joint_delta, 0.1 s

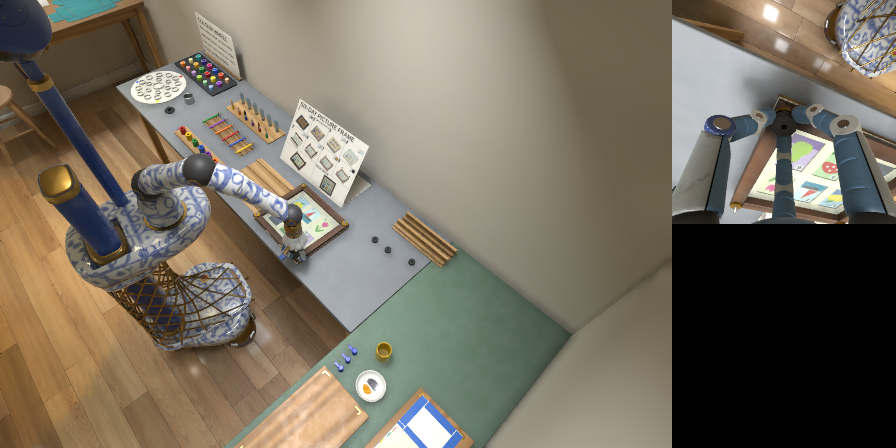R joints 62 49 20 91 -22 44 -123, 404 -380 875, 0 1 -100, -2 100 1, 22, tips 0 -18 146, 17 8 147, -17 10 147. Torso joints 585. Base. Camera 67 -1133 2186, 33 49 -81, 82 -57 0

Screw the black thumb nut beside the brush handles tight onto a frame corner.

R462490442504565483703485t500507497i489496495m510494495 B500500500
